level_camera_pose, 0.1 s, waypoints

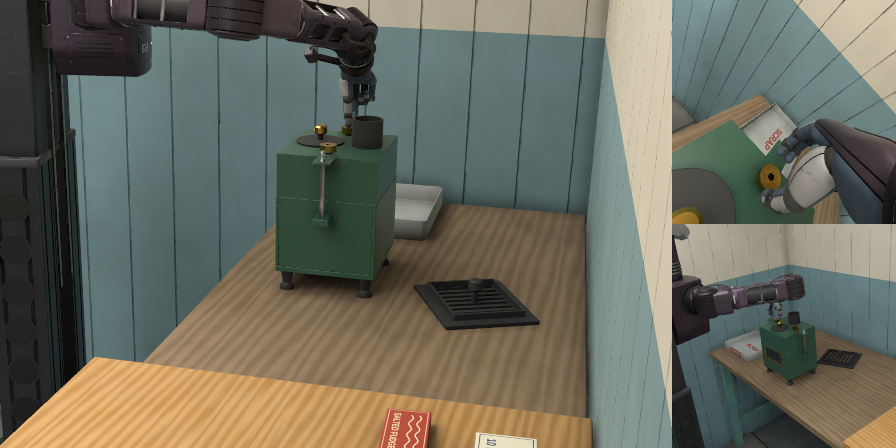R 36 396 1916, 1 100 2, 9 -2 100, 40, tips 13 13 105, 20 66 105, 5 65 105, -8 34 56, -18 33 50. Base. Camera 683, 1 30 95, 100 -3 0
R509599729501600502509498600040t500500500i500500500m500500500r500500500l500500500 B500500500

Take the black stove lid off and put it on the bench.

R508596728501600501525498597041i500501500r500501500
